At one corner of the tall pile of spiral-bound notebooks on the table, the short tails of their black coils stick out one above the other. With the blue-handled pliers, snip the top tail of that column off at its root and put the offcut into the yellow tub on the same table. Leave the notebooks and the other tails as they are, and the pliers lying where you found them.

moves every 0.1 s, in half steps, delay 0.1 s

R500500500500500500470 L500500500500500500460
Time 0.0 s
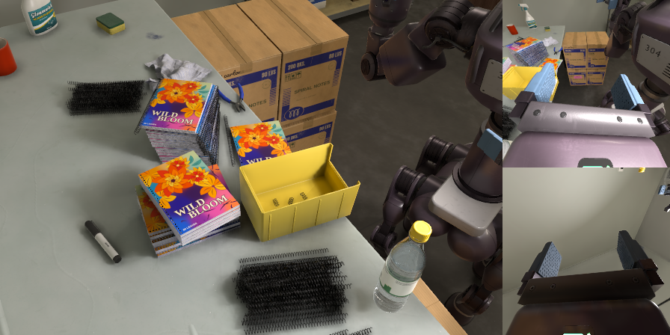C547 R591643553447507415584518449094e613726583 L627651415460506592591518538094e702714371

R493502497502498500500 L496500501500498498460
R483508496506496499500 L488500503500496498460
R465514491510494498500e500498502 L474500504497490497500
R446522487516490497500e512496510 L462500504496484493500
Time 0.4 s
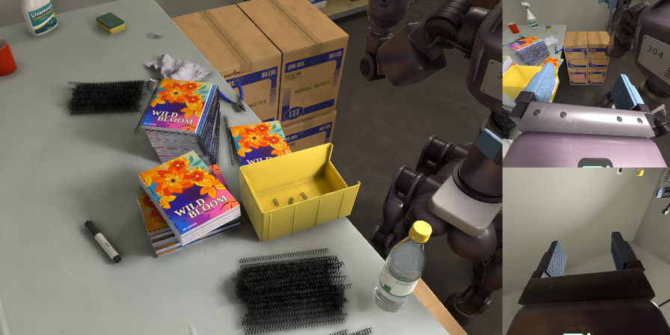C547 R589644553449510415585519451068e612726583 L625651415459507591590517540091e702713370

R429530483521486495500e505490513 L450500507495480489460
R416536480525484494500e503480524 L441500509495476487462
R405540478527482494500e497472531 L434502508495474487500
R405540478529482493500e497460544 L434500507495472487500
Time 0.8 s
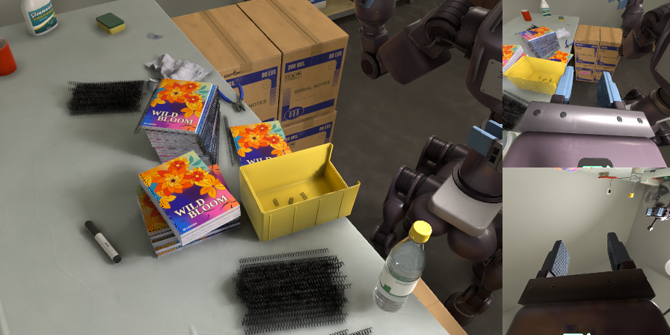C547 R573650549459524412590522464064e613724585 L614651417446514583584511553033e698709368

R405540478529482493500e478456538 L434500507495472487500
R405540480529482493500e464452533 L434500507495472487500
R403540479529482493500e466440540 L434502507495472487500
R405540480529482493500e459436536 L436500506495472487500
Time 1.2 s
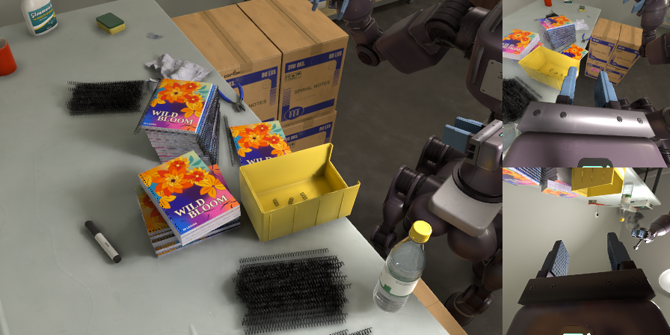C547 R552659543474546415596524484064e607712595 L598651419432523569572505569031e690700365

R406538482529482493500e446442522 L438498508495472487500
R403538481527482494500e438438514 L436502506495472485500
R403538479529482493500e444418525 L434502507495474485500
R406538482529482493500e440414517 L438498508493474487500
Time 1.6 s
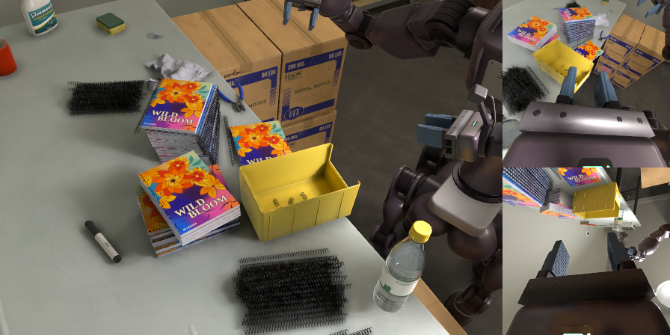C547 R535666540486561422598521499064e598703598 L587651420423532556559501581031e683694364

R406538482530482495500 L438500508493472487500
R403538481528482496500 L436502506495472487500
R404536482529482493500 L436502506495474487500
R404536482529482493500 L438498506495474487500
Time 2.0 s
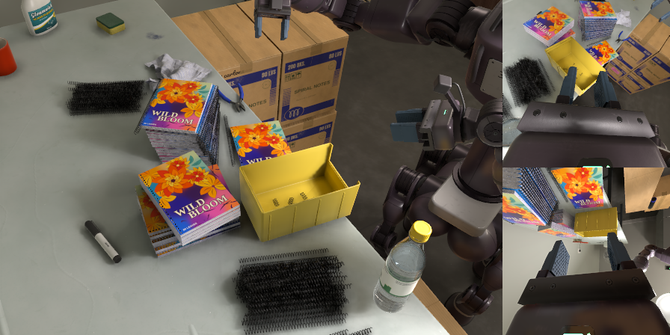C547 R515674536499576435597516516064e585687598 L574651422418541540543499590031e672686367

R404534482528482496500 L440498505495472487500
R404536482528482496500 L440500505495472485500
R410532483528484496500 L442500505495474487500
R421526487524486497500 L450498505495478489500
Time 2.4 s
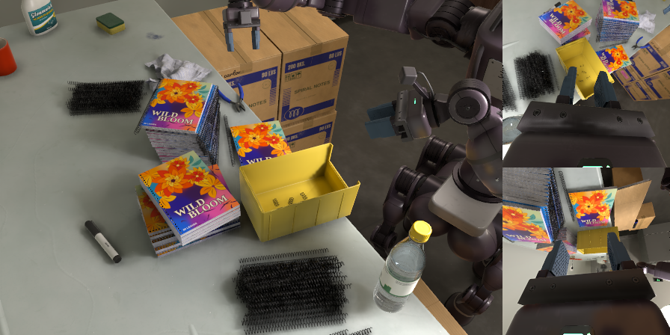C547 R496682532510587452595506531064e568671590 L561651423417551522525499597031e661678372

R439520491518488498500 L464498504496484493500
R456512495512492497500 L474498504497488495500
R475506497508496498500 L486500501
R489500498
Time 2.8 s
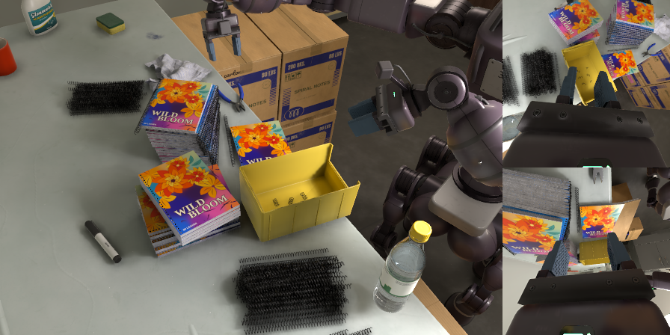C547 R485686530516592463592500539064e558660579 L553651424418556512514500599031e653672377

hold
L500500500
R500500500500500502492
R504506499
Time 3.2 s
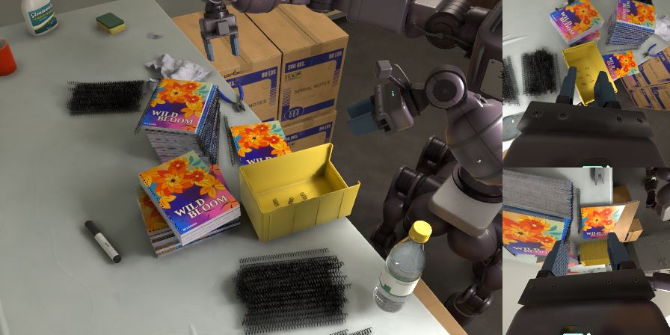C547 R484686530516592464592500539064e557659577 L553650424418556512514500599031e653672377

R514512499
R526526498
R538544498500502498500
R542564497
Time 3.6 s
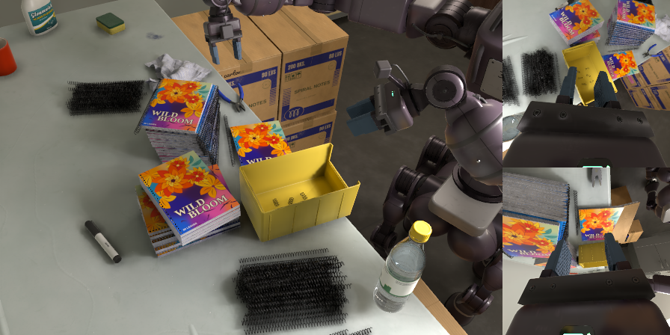C547 R488690530515592464592500539056e559661580 L553650424418556512514500599031e653672377

R543578499500502500500e534552531
R533584499e527554521
R518580500
R508564500
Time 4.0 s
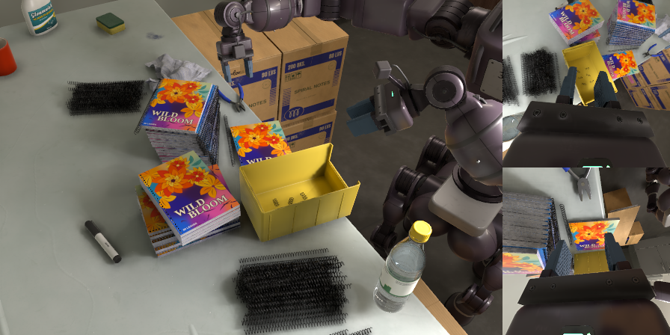C547 R495706529515592464593500538056e565671586 L553651424418556512514500599031e653672377

R504544501
R502526502
hold
hold
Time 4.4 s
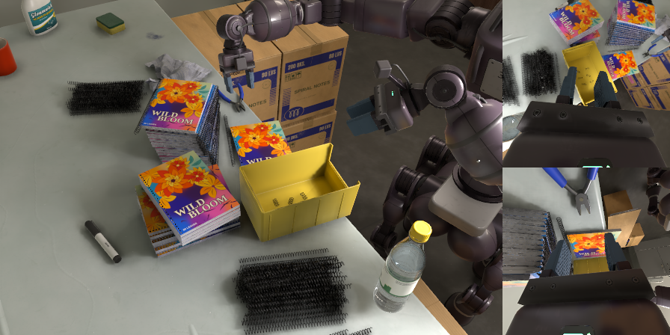C547 R496714529515592464593500538056e566676586 L553650424418556512514500599031e653672377

hold
R500506500500500500492
R500514500
R500526502
R501534504
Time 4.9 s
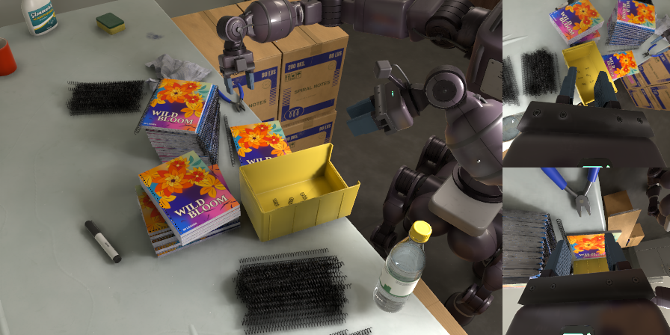C547 R496715529515592464592500538056e567676586 L553650424418556512514500599031e653672377

R501544504
R501550504
R501550504
R501544504
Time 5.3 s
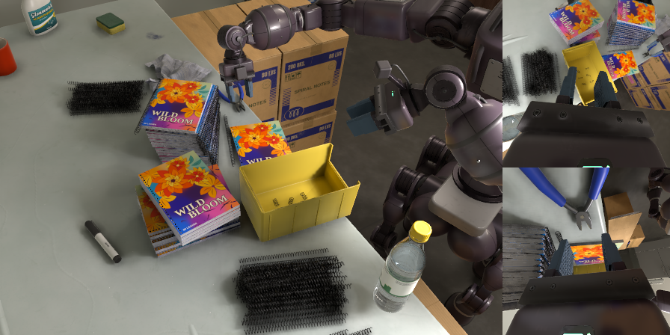C547 R496724530515592464592500538048e567680586 L553650424418556512514500599031e653672377

R500534502
R500528500
R500524500
R500520500
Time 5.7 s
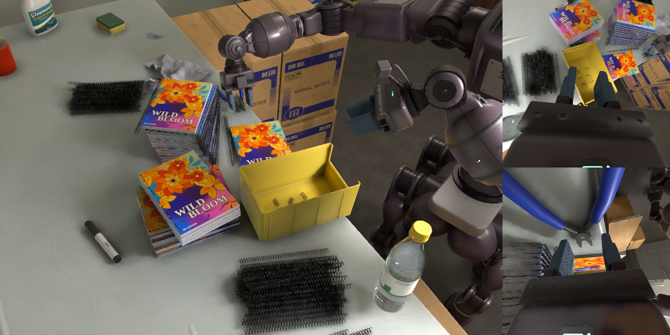C547 R497732530515592464592500538048e568683585 L553650424418556512514500599031e653672377

R500512500
R500514500
hold
hold
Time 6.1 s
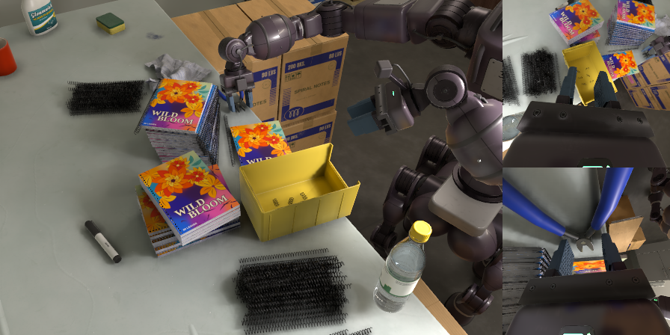C547 R496733530514592464592500538048e568684584 L554650424418556512514500599031e653672377

R502506498500500498460
R501500496500500498460 L498500500
R501498496500500498460
R501498496500500500460
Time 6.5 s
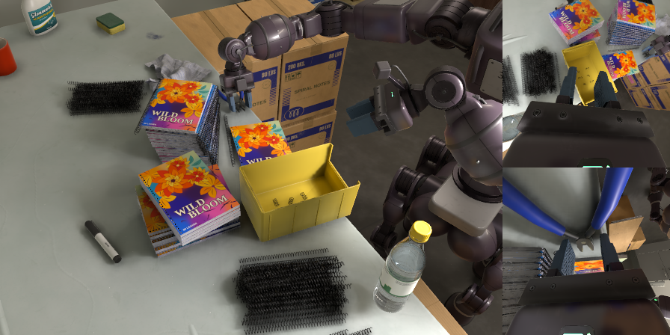C547 R496733530515592464593500538029e568684584 L553651424418556512514500599031e653672377

R502498500500500500471
hold
hold
hold
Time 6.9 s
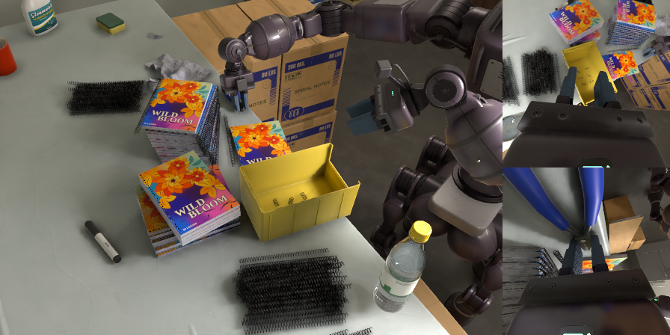C547 R497733530515592464593500538017e568684584 L553650424418556512514500599031e653672377

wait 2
R502492500e502504502
R504482499 L498500502
R506466501500502498500 L497500505
R509452504499506494500 L498498509
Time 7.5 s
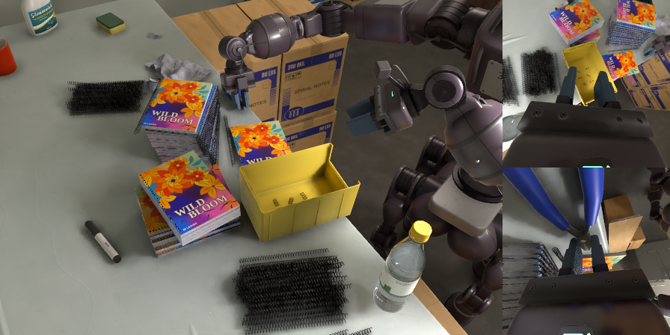C547 R497730530515592464593500538017e568684585 L553651424418556512514500599031e652672377

R516438507499512488500 L498498511
R522430507500516484500 L496500511
R524422507499520478500 L496500511
R526422507498524474500 L496500511
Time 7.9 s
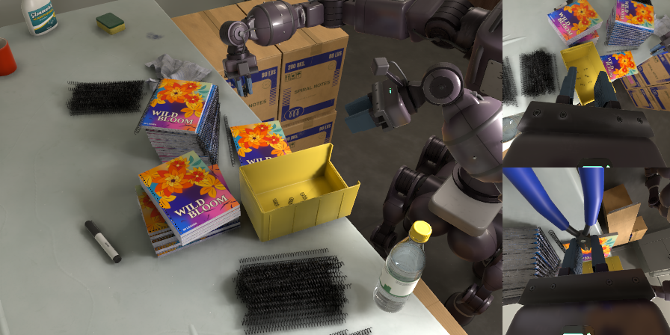C547 R501715531521590461596489527017e569676589 L552650426418556512514500599031e651671378

R526426505498526472500 L496498511
R527434500500526473500 L496500511
R523444493500526473500 L496500511
R521456483498528474500 L496498511
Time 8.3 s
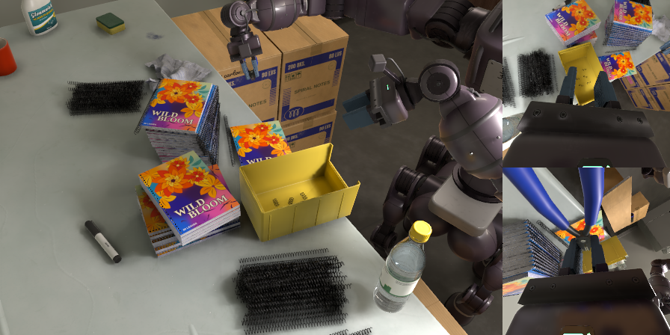C547 R506703532529586457596473511017e570672591 L552650429418556512514500599031e650671379

R517470476498528472500e497502497 L496498511
R514478470498526472500 L496500511
R513482466498526472500 L496500511
R515482466498526474500 L496500511
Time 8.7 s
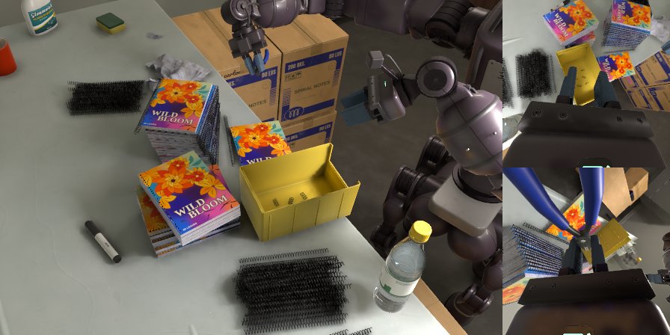C547 R509696527536578450589455493017e569671590 L551650431418556512514500599031e649671381

R515482468500528473500 L496498511
R513482468500528473500 L496498511
R513484466498528472500 L496498511
R513484466498526472500 L496500511
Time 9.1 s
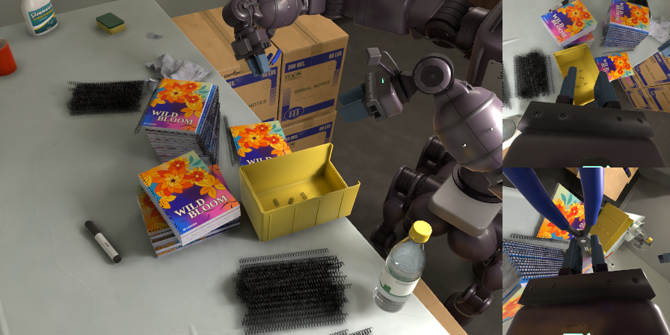C547 R513693520540571442575439477017e569671590 L550650433418556512514500599031e648670382

R513482466498526474500 L496500511
R513480466498526474500 L496500511
R513482466498528474500 L496498511
R511482467498528474500 L494498511
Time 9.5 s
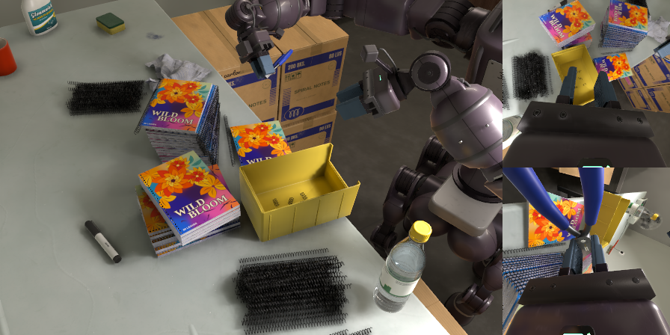C547 R516689513541562433556425465017e569672590 L549649435418556512514500599031e646670383

R511482467498526474500 L496500511
R511482467498526472500 L496500511
R511484467500526471500 L496498511
R511486467500528473500 L496498511
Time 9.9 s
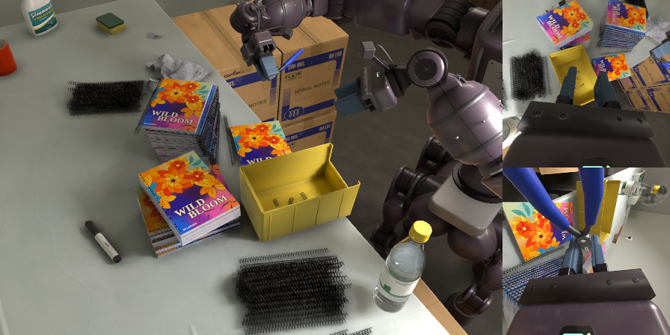C547 R518685506539554425533416457017e570672591 L548649438418556512514500599031e645669385

R509488467498528474500 L496500511
R507488468498528474500 L496500511
R505492468498526474500 L497498513
R505492468498526474500 L496498511
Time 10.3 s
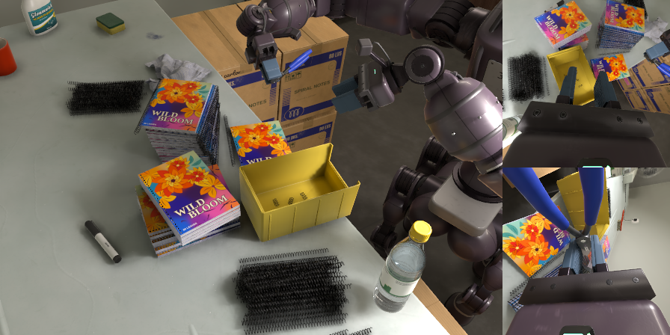C547 R520683499533547418508412453017e571672592 L548649440418556512514500599031e644668386

R508494470498526472500 L496498511
R505494468498528474500 L496498511
R503494469498528474500 L496498511
R505492468498526474500 L496500511
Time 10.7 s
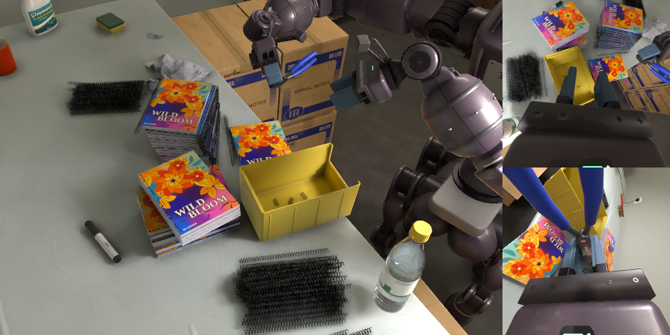C547 R521682492525540412482413455017e572672593 L547649443418556512514500599031e643668388

R506492470498526472500 L496500511
R504494470498528474500 L496500511
R504494470498528474500 L496498511
R505494468500526473500 L496498511
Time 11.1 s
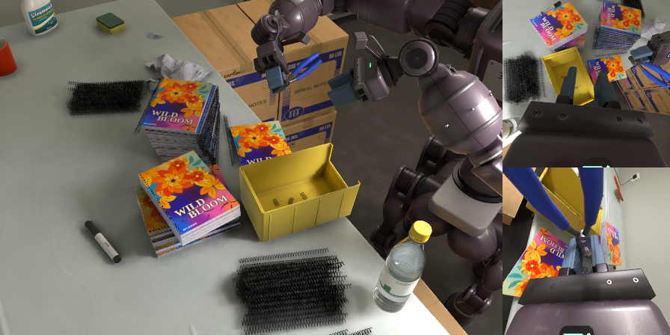C547 R522680486514535408457418462017e572669594 L546649445418556512514500599031e641667389

R505496468500526471500 L496498511
R505496468498526474500 L496500511
R504496470498528474500 L496500511
R504494470498528474500 L496498511
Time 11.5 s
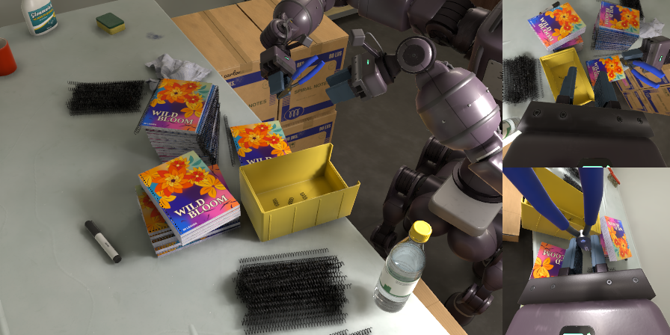C547 R523679479503533406435429473017e571663594 L545648447418556512514500599031e640667391

R503496467498526474500 L496498511
R500498463498526474500 L496498511
R495500458498528474500 L496500511
R494502456499526476500 L496500511
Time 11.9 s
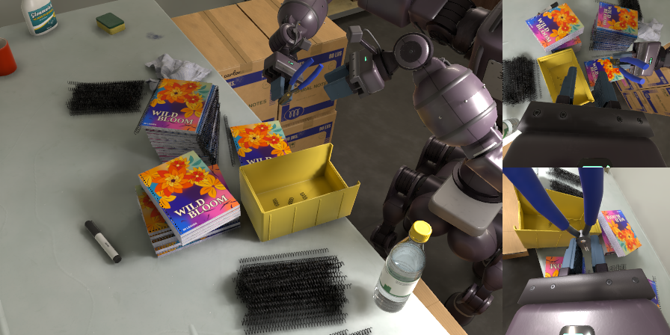C547 R523679472491533406419443487017e569653592 L544648449418556512514500599031e639666393

R496502472500516484500
R498502490
hold
hold
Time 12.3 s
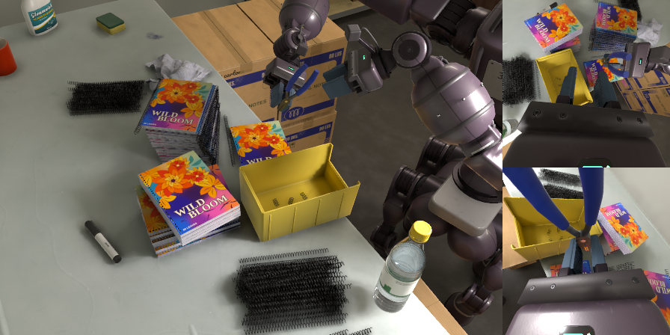C547 R522680468485534407413451496017e565644587 L544648451418556512514500599031e639666394

R497502478498510490500 L499498504
R492506457497520478500 L498498509
R491506449499524476500 L496498509
R491506459500522480500 L497500507
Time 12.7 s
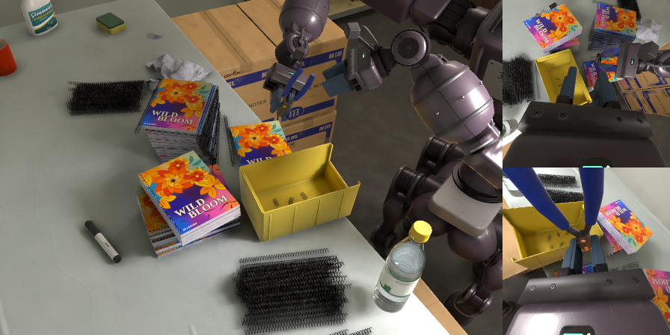C547 R522680462481535408408460504017e562639583 L544648452418556512514500599031e638665394

R494504473499516486500 L498498509
R496502482500510490500
hold
hold
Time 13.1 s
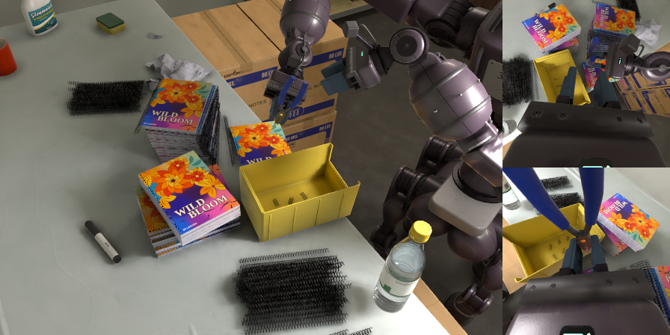C547 R520681457475537411406469514017e558631574 L543648453418556512514500599031e637665395

hold
R498500500
hold
hold
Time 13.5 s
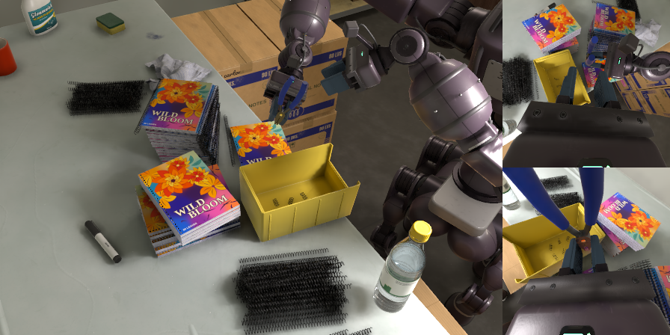C547 R520681457475537411406469514017e558631574 L543648453418556512514500599031e637665395

L495502503
L489504507
L482510510500500502500
L476512512
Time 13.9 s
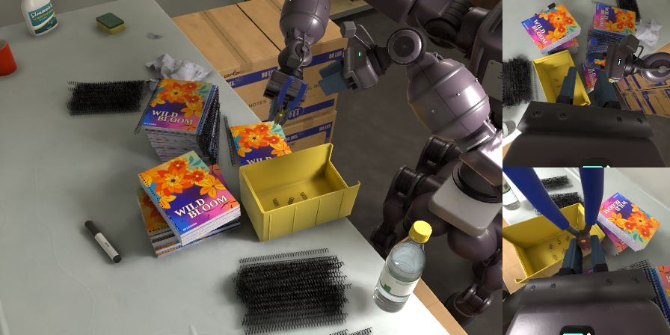C547 R520681457475537411406469514017e558631574 L542648454418556512514500599031e637665396

L470516511500500502500
L465518510
L469520507
L475516506
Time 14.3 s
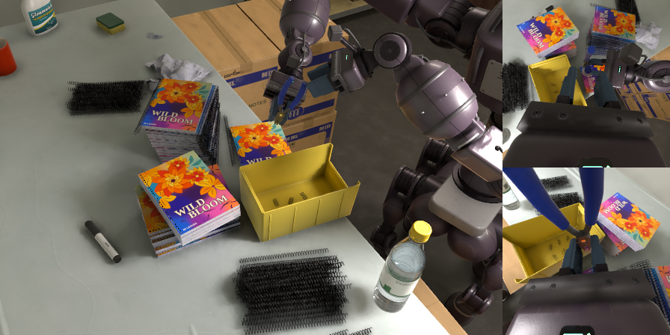C547 R520681457475537411406469514017e558631574 L535652456417555512514500599031e635665400

L484510502500500502500
L490506502
L494504501
hold
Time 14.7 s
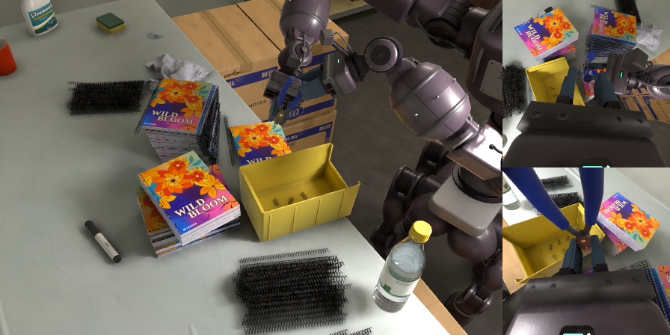C547 R520681457475537411406469514017e558631574 L532654457417554512514500599031e634665403

hold
L502500500500500500468
hold
hold
hold
